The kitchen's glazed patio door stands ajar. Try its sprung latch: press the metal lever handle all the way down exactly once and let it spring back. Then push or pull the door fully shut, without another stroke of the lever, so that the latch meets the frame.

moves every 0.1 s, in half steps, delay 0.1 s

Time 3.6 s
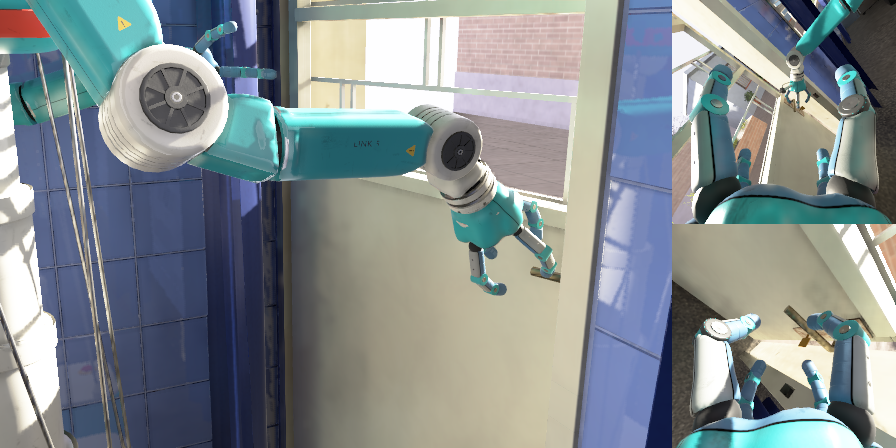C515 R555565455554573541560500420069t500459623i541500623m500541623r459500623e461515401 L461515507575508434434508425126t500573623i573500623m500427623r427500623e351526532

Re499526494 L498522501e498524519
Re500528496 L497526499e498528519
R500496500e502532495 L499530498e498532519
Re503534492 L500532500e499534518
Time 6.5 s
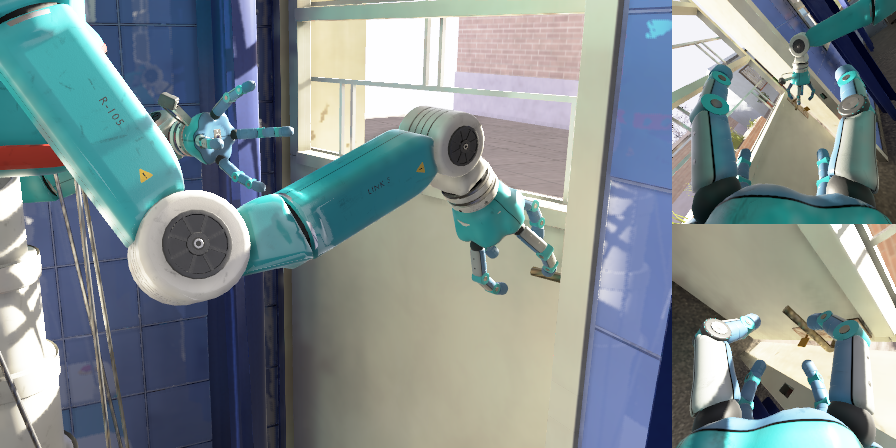C515 R555564455554573541560500420069t500459623i541500623m500541623r459500623e466545397 L468535506579492440440502420126t500573623i573500623m500427623r427500623e357558537

hold
hold
R513512505 L499498498
R528528509
R534538517
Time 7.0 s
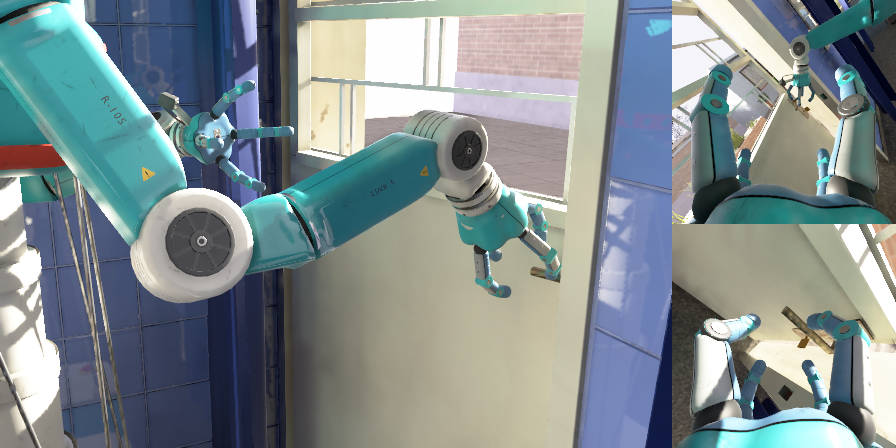C515 R557567455554573541560500420069t500459623i541500623m500541623r459500623e467544398 L468535505579492440440502420126t500573623i573500623m500427623r427500623e357558537

R532542523
R526538523
R522534519
R514532511
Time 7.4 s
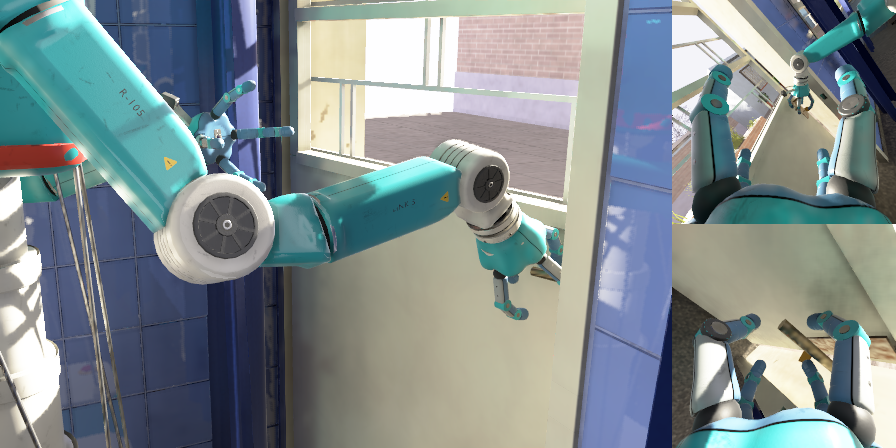C515 R564576460554573541560500420069t500459623i541500623m500541623r459500623e471542404 L468535505579492440440502420126t500573623i573500623m500427623r427500623e357558537

R505532506
R497536499
R490536493
R490536493
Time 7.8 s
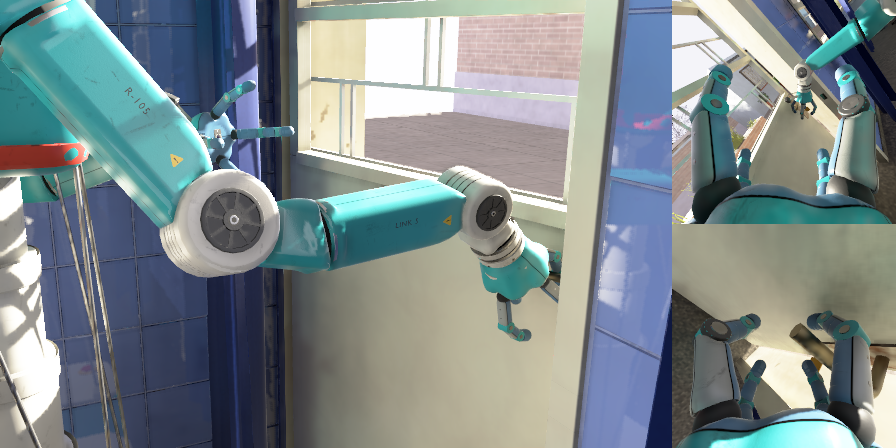C515 R565584461554573541560500420069t500459623i541500623m500541623r459500623e472542407 L468535505579492440440502420126t500573623i573500623m500427623r427500623e357558537

R497536497
R500540496
R501542493
R504542489i497500500
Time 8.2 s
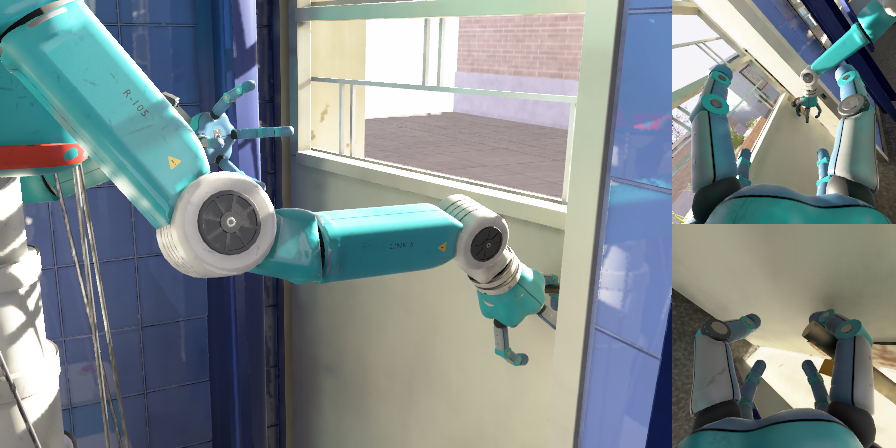C515 R565591460555573541560500420069t500459623i544500623m500541623r459500623e471542408 L468535506579492440440502420126t500573623i573500623m500427623r427500623e357558537

R507540486
R509536485i495500500 L500498500
R509530485
R506526484i494500500
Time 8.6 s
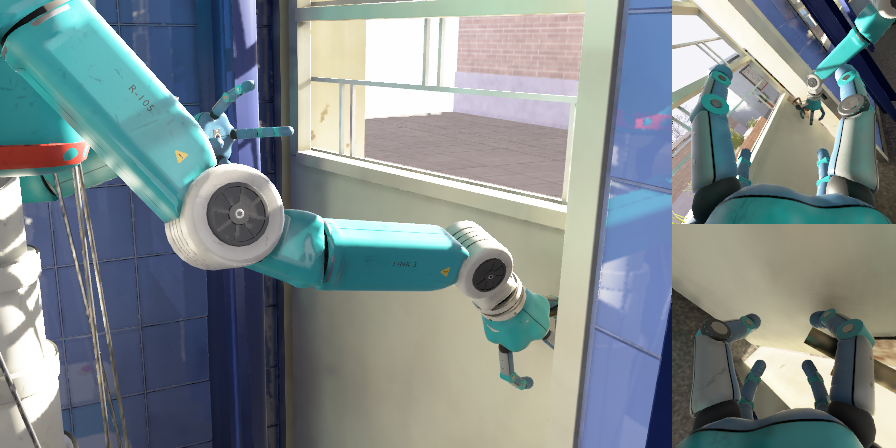C515 R567598458555572541560499420069t500459623i544500623m500541623r459500623e472541409 L468535506579492440440502420126t500573623i573500623m500427623r427500623e357558537

R506522484i494500500
R504518485i493500500
R503516488
hold
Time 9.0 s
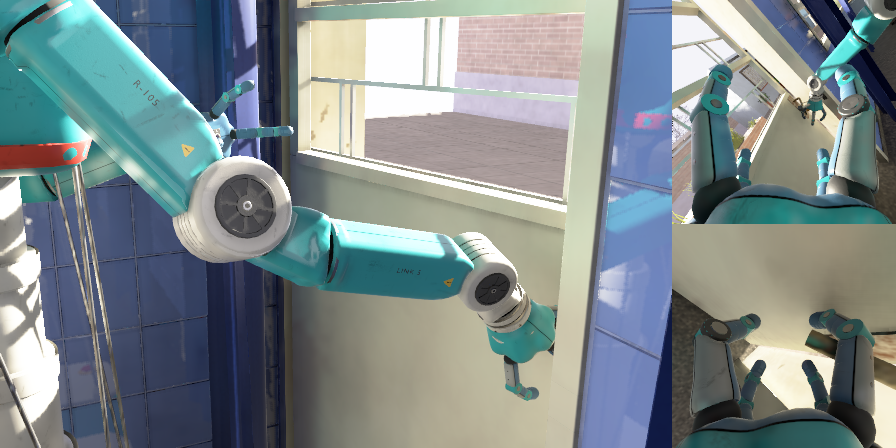C515 R568601457556572541560499420069t500459623i544500622m500541623r459500623e474539410 L468535506579492440440502420126t500573623i573500623m500427623r427500623e357558537

Ri492500501
hold
R498514486i491500501
R499514487t500504500i496500501m500496500r504500500
R494506492t500512501i499500501m500489500r511500500
